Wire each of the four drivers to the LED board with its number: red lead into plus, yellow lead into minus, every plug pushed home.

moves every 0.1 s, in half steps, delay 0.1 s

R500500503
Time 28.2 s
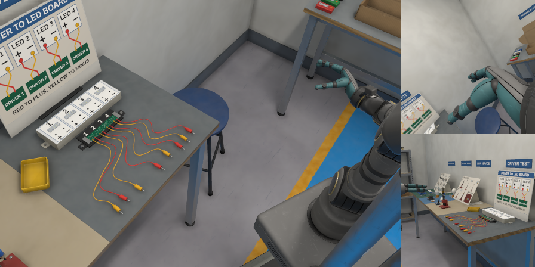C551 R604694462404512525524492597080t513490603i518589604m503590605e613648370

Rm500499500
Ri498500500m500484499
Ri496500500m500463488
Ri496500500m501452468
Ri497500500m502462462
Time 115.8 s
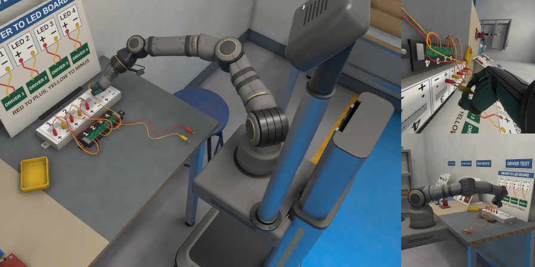C551 R428754495427565519471496405002t515528590i515548592m506537553e541705488

R488538503510496533500
R496522501t500504498i501495498
R500510500501500510500t500503499i501497499m500500501
R502502499499500504500m500500502
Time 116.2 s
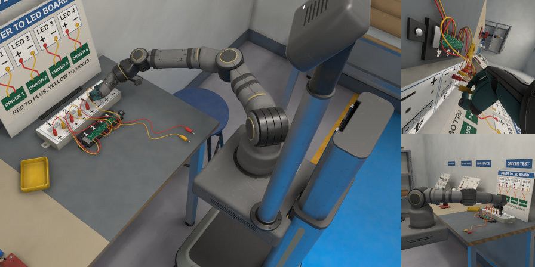C551 R426758495418553521473496404002t515528590i515548592m506537553e543713490

hold
Ri500496498m500500502
hold
R500500500
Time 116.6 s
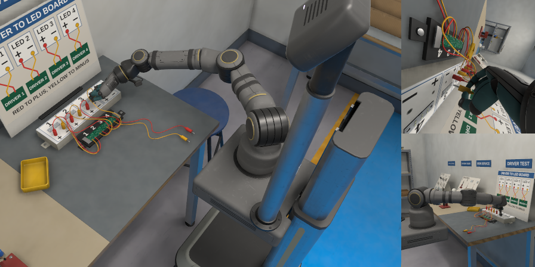C551 R427758495417553520473495404002t515528590i515548592m506537555e544714490

hold
R500504500502500499500
R500516500
R500524500504500499500
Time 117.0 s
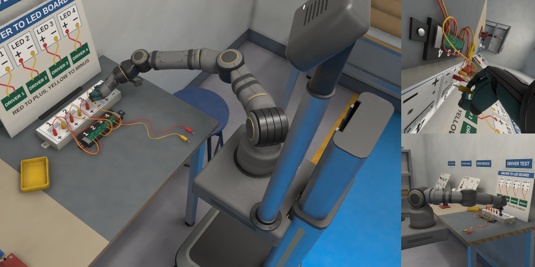C551 R426759495418553521473496404002t515528590i515548592m506537556e543714490

R500524500
R500520500
R502514499
R502512501
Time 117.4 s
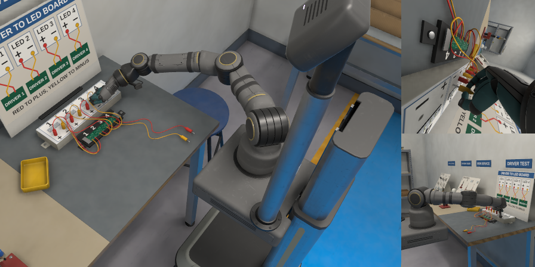C551 R426763495418553521473497404002t515528590i515548592m506537556e543716490

hold
hold
hold
R498502501t500504499i501495498
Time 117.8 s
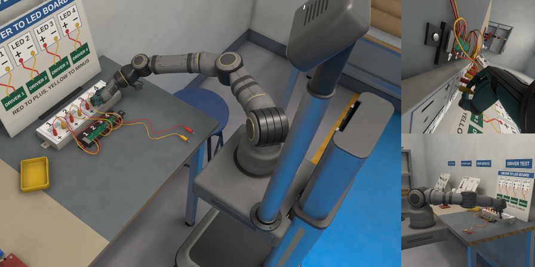C551 R427764495418553521473497404002t515528590i515548592m506537556e543717490

R498506501t501508497i502492496
R499510502t502514493i503487492
R501514504t503520488i504481486m500500499
R501516504t503522486i504480484m500500498
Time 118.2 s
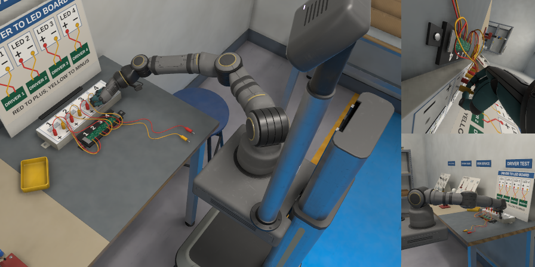C551 R426765495418553521473497404001t515529590i515547592m506537556e543718489

R499516504
R499518504i505480485m500500498
R499520504
R499520504
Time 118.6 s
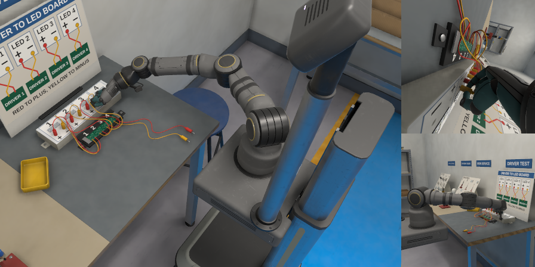C551 R426767496418553521473497404000t513530589i515547591m506537553e542719489

R499518504
R500520506
R500520506
R500520506
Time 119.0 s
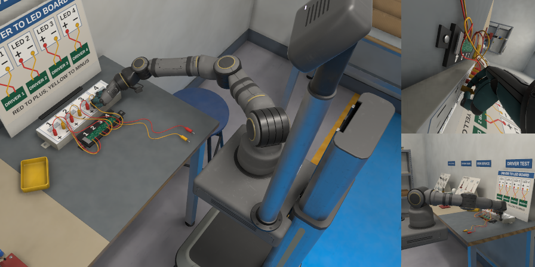C551 R426767496418553521473496404000t512531589i515548591m506537553e542720489

hold
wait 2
R500508500t506516491i504482488m500501499
R499500498t505512495i503485492
R499496498t504508497i502489494
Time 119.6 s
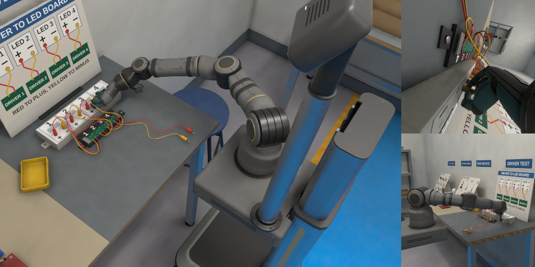C551 R427767496418553521473496404000t512531589i515548592m506538553e542719489

R499494498t504506498i502491496
Rt503505498i501492496
R500498500t501505498i498493496
Rt501504498i499494497
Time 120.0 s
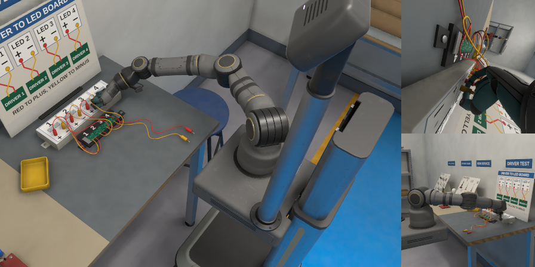C551 R426767495418553521473497404002t514529590i517548592m506538552e542719489

Rt501503499i500496498m500499501
Rt501502499m500499503
Ri501497498m500499504
Rt500502499i500498499m500500501
Rt500501500i500499500m500501498
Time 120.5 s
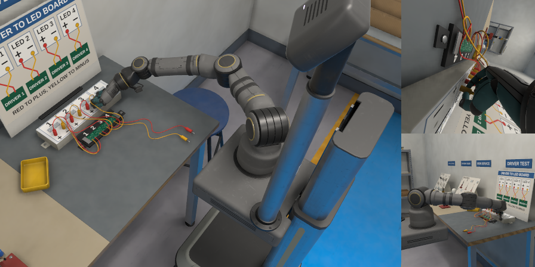C551 R426767495418553521473497404002t514528590i516548592m506537555e542719489

Rt500499500i500501500
R500498500t500498500i500502500
Rt500497500
Rt500497500i500503500
Rt500496500i499506499m500499503
Rt500498500m500498506
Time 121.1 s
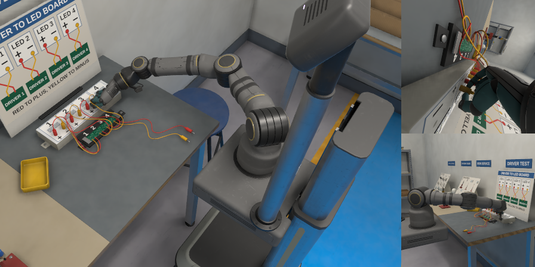C551 R426766495418553521473497404007t514525590i515551593m506538553e542718489

Rm500498506
Rt501500501i500501500m500499506
Rm500500504
R502498499m499501503
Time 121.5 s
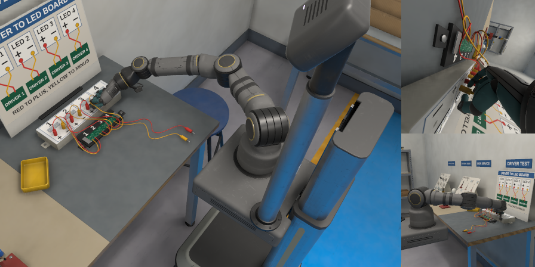C551 R426766495418553521473497404010t514523590i514556592m506536560e542718489

R506494500499500496500
R510486499497502488500m500500502
R520476496493504477500m500500501
R531466491490506465500
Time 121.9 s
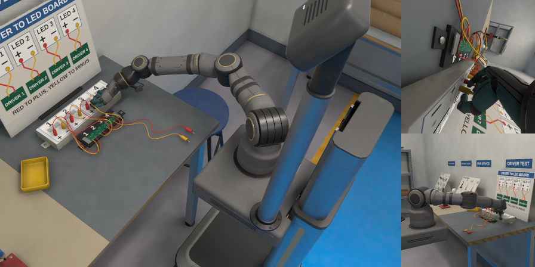C551 R428765495420556521472497404010t515523591i515556592m505536562e543714490

R547458488488508458500
R565452487486508454500
R579454485486510452500
R587460485484510453500
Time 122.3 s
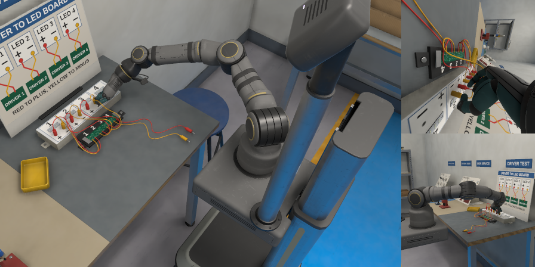C551 R436759493437575520467497405010t515523591i515556592m505536562e545698489

R591466484484510453500
R593472483482508453500
R595478482482508453500e528446483
R595484482480508454500
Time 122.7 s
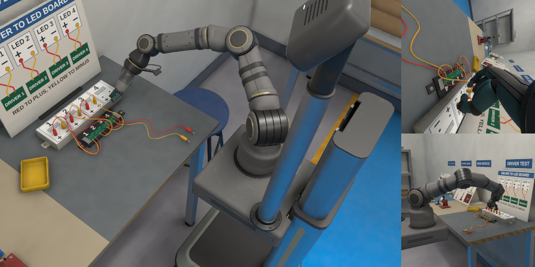C551 R453754490460591515461498408010t515523591i515556592m505536562e550685485

R595490482480508454500
R595494482480510454500
R595500484479510456500
R594504485479510456500
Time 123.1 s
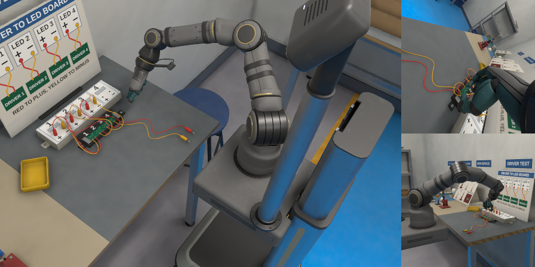C551 R470752487487599506455499410010t515523591i515556592m505536562e554679483

R594512485477508457500
R593518483476508455500
R591526484476508455500
R589532484475510457500
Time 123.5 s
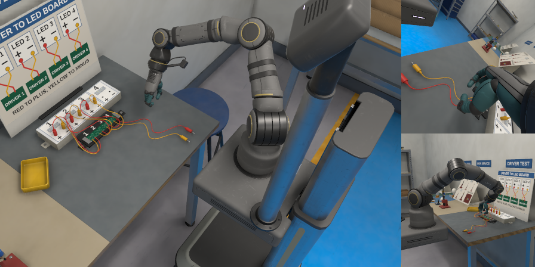C551 R487755483512599492450499413010t515523591i515556592m505536562e557677482

R585542483475510457500
R579554485475510457500
R565560487475510457500
R547562490473510458500
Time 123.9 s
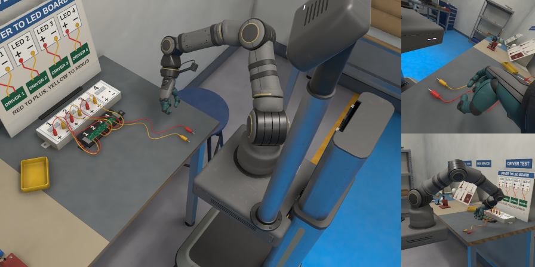C551 R502762480535591477445500416010t515523591i515556592m505536562e557681485

R529554493474510462500
R515544495478508469500
R508528498486504479500
R504514499492502488500
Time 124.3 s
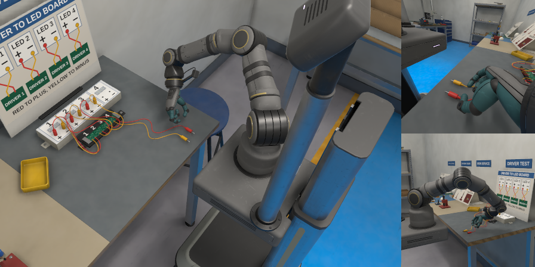C551 R508771478551577462440500420010t515523591i515556592m505536562e552691488

hold
hold
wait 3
R498500501
hold
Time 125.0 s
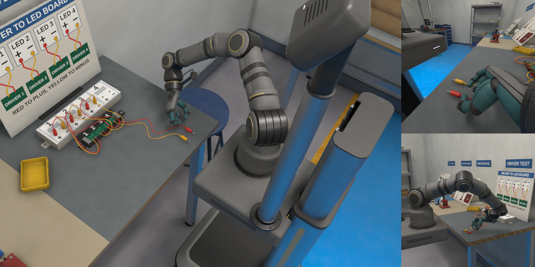C551 R508772478554574460440500420010t515523591i515556592m505536562e551692489

R498500501
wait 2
R513514488501500502500
R527528478
R532536476
R526534482
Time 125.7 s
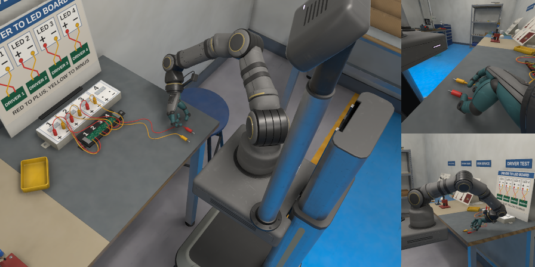C551 R510775476554574460440500420010t515523591i515556592m505536562e553692489

R516526489
R507518496
R502510499
hold
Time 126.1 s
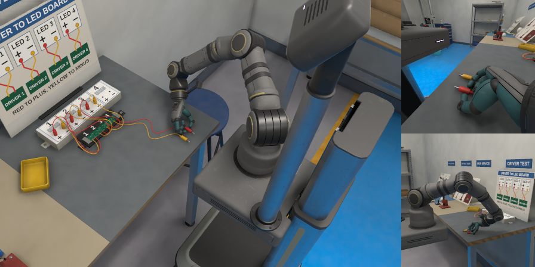C551 R513779474553574460440500420010t515523591i515556592m505536562e553693489

hold
Rt500503500i500497500
Rt499505500i500495500
hold
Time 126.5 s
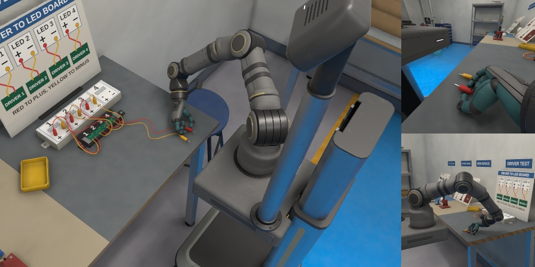C551 R513779474553575460440500420009t515524591i515555592m505537562e553694489

Ri500495500
Rt499502500i500495500
hold
Rt499498500i500499500
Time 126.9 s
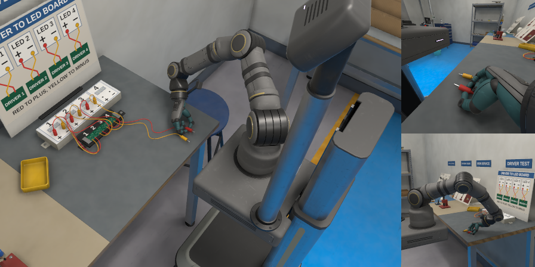C551 R513779474553575460440500420003t515527591i515550592m505537562e553694489

Rt500501499i501497499m500500499
R500500500t500503498i501496498m500500497
R500494500
R500486500i501496498m500500497
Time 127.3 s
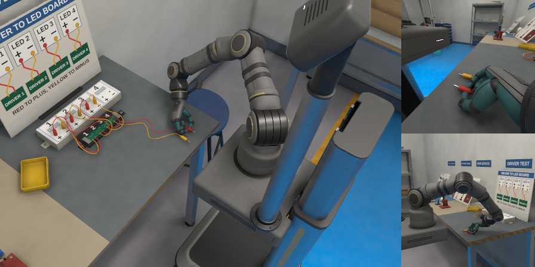C551 R513779474553575460440500420002t515527590i516548591m505537561e553693489

R500474500t500502499i500497499m500500497
R500466500i500498499
R500472500
hold
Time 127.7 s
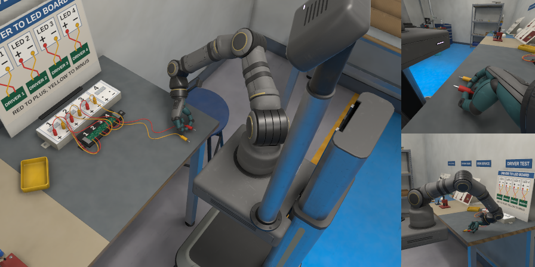C551 R513775474553575460440500420002t515527590i515548591m505537557e554690488

hold
hold
hold
R498488501504500507500
R496474501511498516500i500497499
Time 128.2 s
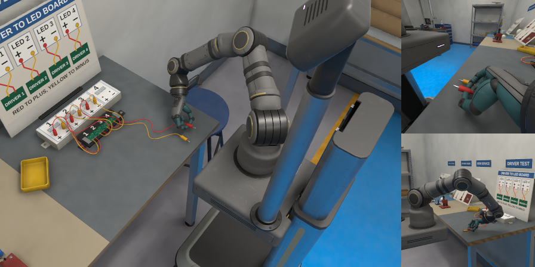C551 R513774474553575460440500420002t515527590i515548591m505537557e555689488

R489456505518494526500
R478444509522492533500
R458436514523490537500
R440432522524490539500
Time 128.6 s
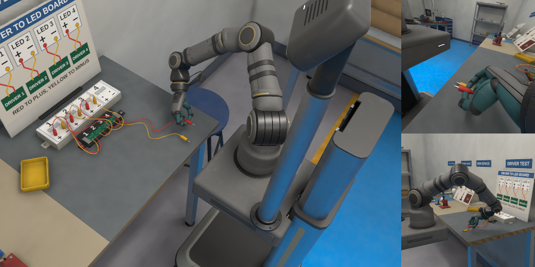C551 R510767475542586470443500418002t515527590i515548592m505537557e559680484

R426434526525490541500
R419440530523490541500
R413446532523490543500
R410452533523490543500t500503499i501497498m500501499e498500499
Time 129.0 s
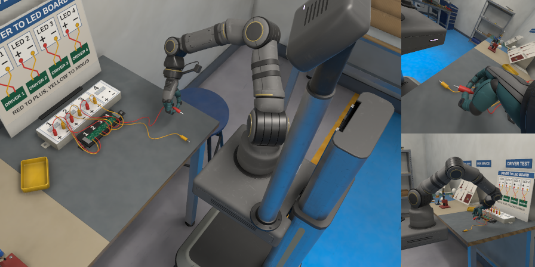C551 R497756480522597485448499415002t515527590i515548592m505537557e560675481

R408460533521490544500t500504499i501496498m500501498
R408466533521492544500
R406470534521492544500t500505498i501495497m500500498
R406474534519492544500m500500498
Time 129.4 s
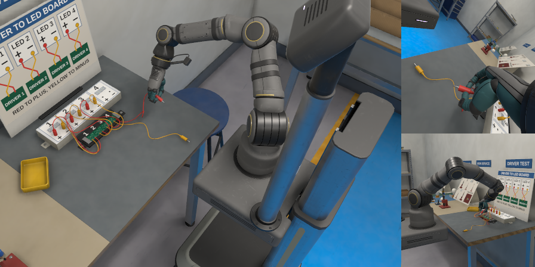C551 R480750487497600499454497411002t515527590i516548591m505538555e558677482

R404478535519492544500t501506498i501494497m500500498
R404484535519492544500
R402490535519492544500
R402496535517492545500
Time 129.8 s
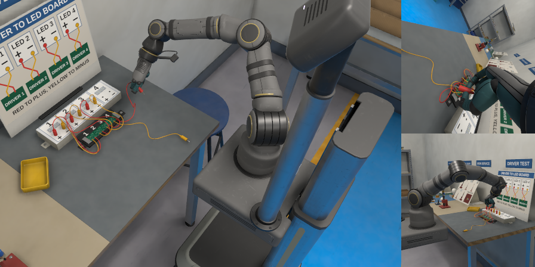C551 R463746493471595509459496409002t515528590i516547591m505537553e553682485

R402506535517492545500
R402514535515492545500
R405528532515492545500
R411542530515492545500
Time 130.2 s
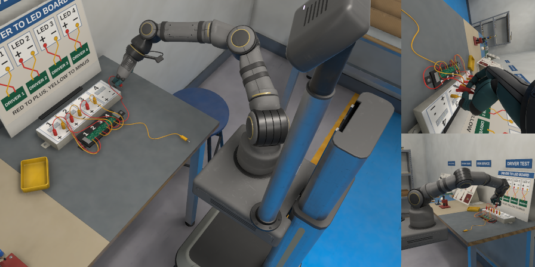C551 R445747499447583516465495406002t515528590i516547591m505537553e546693488

R432552522514494548500
R453558516514494546500
R476550509512494540500
R492540507510496533500
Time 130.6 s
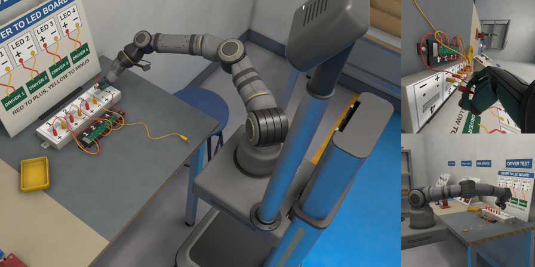C551 R433755503426565519470494405002t515528590i516547591m505537553e544708490

R499524502506498521500t500504498i500496498
Rt500503499i500497499
Rm500500501
Rm500500502
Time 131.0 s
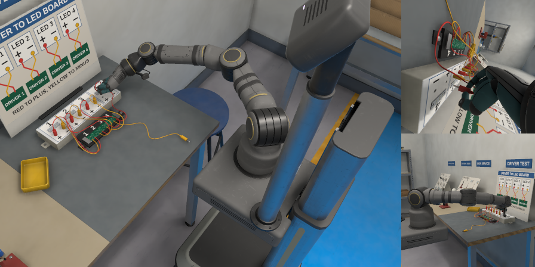C551 R432758504419555520472494404002t515528590i515548592m505537553e546713491

hold
hold
R499510496
R498522494498500499500
R498526494
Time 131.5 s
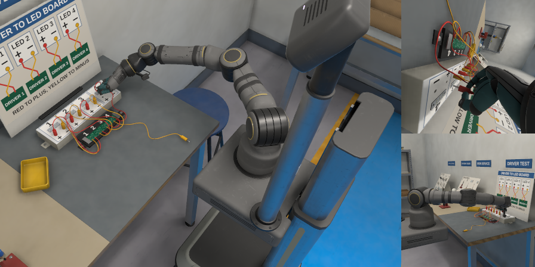C551 R432759503419555520472494404002t515527590i515548592m505537555e546714491

R499522498
R500516500
R500512500
hold
